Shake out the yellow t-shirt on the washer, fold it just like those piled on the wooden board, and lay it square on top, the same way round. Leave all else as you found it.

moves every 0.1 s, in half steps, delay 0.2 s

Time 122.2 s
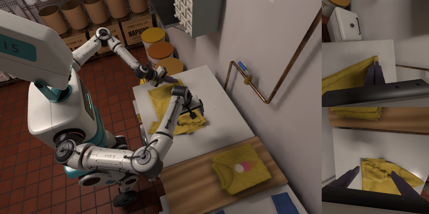C555 R514715379515598513406518473120e472648302 L500735464573564523561423519002e399657491

hold
hold
R498522500495500505481
R496544499488500511462
R496554499487500513500
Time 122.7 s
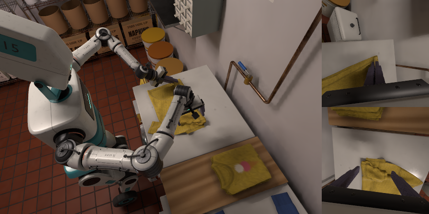C555 R515715379514598514406518472120e472648302 L500735464573564523561423519002e399657491

R496550499488500513460
R495550497488500513460
R496548499490498510470
R498540498493498508500
R500530500e500508510
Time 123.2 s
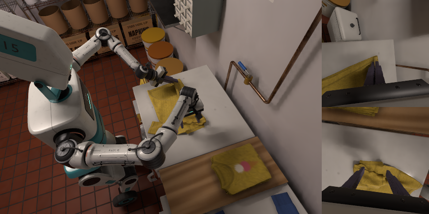C555 R513728379503600503404503471073e474654312 L500735464573564523561423519002e399657491

R500526500
R500524500
R500526500
R500524500
R500514500
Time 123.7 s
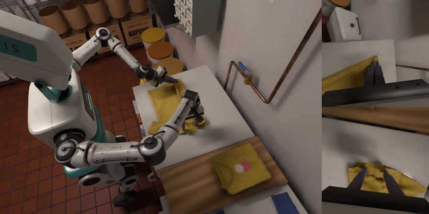C555 R513737379499600500405499470062e475658316 L500735464573564523561423519002e399657491

hold
R500502500
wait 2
R501502494
R501502485
R502502481
